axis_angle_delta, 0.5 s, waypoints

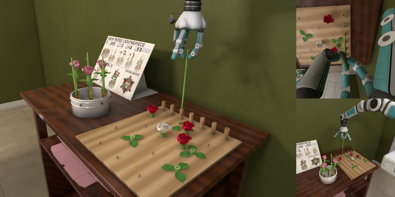R 782 30 271, 0 -1 -100, 55 -84 1, 9, tips 0 -14 146, 105 -34 136, 7 9 147, -8 10 146, -106 -34 135. Base. Camera 135 -471 418, 63 69 -37, 75 -66 3

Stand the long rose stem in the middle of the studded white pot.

position: -0.1 0.3 7.8; rotation: 0.19 -0.98 -0.10 0.1; gripper: 0.0; thumb: 0.0 0.5 -0.3; index: -0.9 0.3 0.6; middle: -0.4 -0.5 -0.3; ring: 0.3 -0.5 -0.3; little: 1.2 0.4 0.8
base: 0.0 0.0 0.0
